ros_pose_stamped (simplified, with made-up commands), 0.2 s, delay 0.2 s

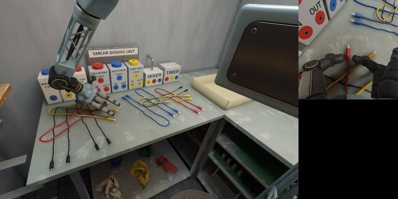R 781 123 828, 3 -62 -79, -97 -19 12, 21, tips 0 -23 158, 30 125 157, 0 21 160, -30 124 157. Camera 119 391 1332, 59 -58 -56, -67 -74 7
pose: {position: {x: 0.7810, y: 0.1228, z: 0.8278}, orientation: {x: 0.742, y: -0.585, z: 0.214, w: 0.247}}
gripper: {position: 0.0208}
thumb: {thumb_x: 0.0000, thumb_y: -0.0233, thumb_z: 0.1579}
index: {index_x: 0.0303, index_y: 0.1250, index_z: 0.1566}
middle: {middle_x: 0.0000, middle_y: 0.0208, middle_z: 0.1599}
ring: {ring_x: -0.0303, ring_y: 0.1244, ring_z: 0.1571}

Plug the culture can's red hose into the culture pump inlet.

pose: {position: {x: 0.7806, y: 0.1181, z: 0.8063}, orientation: {x: 0.743, y: -0.587, z: 0.209, w: 0.243}}
gripper: {position: 0.0209}
thumb: {thumb_x: 0.0000, thumb_y: -0.0235, thumb_z: 0.1586}
index: {index_x: 0.0303, index_y: 0.1254, index_z: 0.1569}
middle: {middle_x: 0.0000, middle_y: 0.0211, middle_z: 0.1605}
ring: {ring_x: -0.0303, ring_y: 0.1246, ring_z: 0.1569}
